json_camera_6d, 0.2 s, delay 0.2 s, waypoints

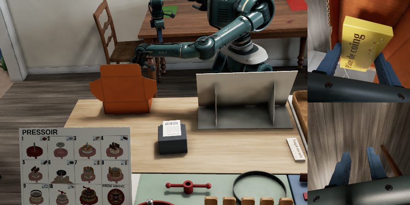R 35 -361 2121, 9 84 53, 17 51 -84, 30. L -129 -87 1889, -37 77 52, -8 53 -84, 57. Base. Camera 1021, -9 -85 -52
{"right": {"position": [0.035, -0.361, 2.121], "rotation": [0.980, -0.171, 0.098, 0.173, 0.507, -0.844], "gripper": 0.030}, "left": {"position": [-0.129, -0.087, 1.889], "rotation": [0.927, 0.352, 0.131, -0.084, 0.534, -0.841], "gripper": 0.057}, "base": [0.000, 0.000, 0.000]}

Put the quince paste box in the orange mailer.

{"right": {"position": [0.034, -0.361, 2.122], "rotation": [0.980, -0.171, 0.098, 0.173, 0.507, -0.844], "gripper": 0.030}, "left": {"position": [-0.126, -0.061, 1.905], "rotation": [0.927, 0.352, 0.130, -0.085, 0.534, -0.841], "gripper": 0.048}, "base": [0.000, 0.000, 0.000]}
